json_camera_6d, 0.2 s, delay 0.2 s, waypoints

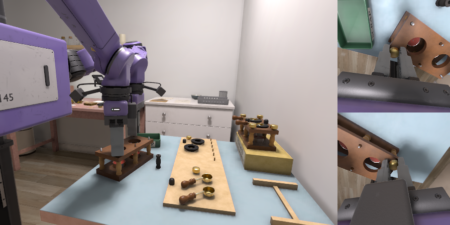R -126 89 456, -3 98 20, 24 20 -95, 18. L -115 59 603, -2 98 20, -11 20 -97, 18. Base. Camera 263, 2 -98 -20
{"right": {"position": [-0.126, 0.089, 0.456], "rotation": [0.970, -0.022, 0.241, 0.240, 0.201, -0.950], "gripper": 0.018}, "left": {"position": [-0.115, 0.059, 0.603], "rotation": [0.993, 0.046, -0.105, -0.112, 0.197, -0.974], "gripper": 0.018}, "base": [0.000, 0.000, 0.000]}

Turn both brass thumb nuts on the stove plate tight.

{"right": {"position": [-0.126, 0.089, 0.456], "rotation": [0.667, 0.161, -0.727, -0.744, 0.112, -0.658], "gripper": 0.008}, "left": {"position": [-0.115, 0.060, 0.603], "rotation": [0.365, 0.193, -0.911, -0.931, 0.054, -0.362], "gripper": 0.009}, "base": [0.000, 0.000, -0.001]}
